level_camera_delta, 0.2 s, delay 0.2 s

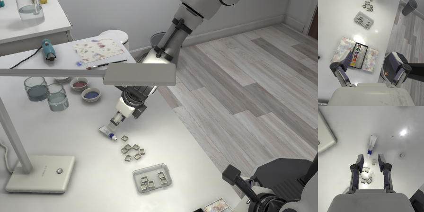R -138 641 677, -45 87 20, 48 5 87, 40. L 134 560 347, -36 68 64, 71 -24 66, 96. Camera 1462, -1 65 76, 100 1 0

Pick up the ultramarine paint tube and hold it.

R496509502499500501500 L500500500500500500500
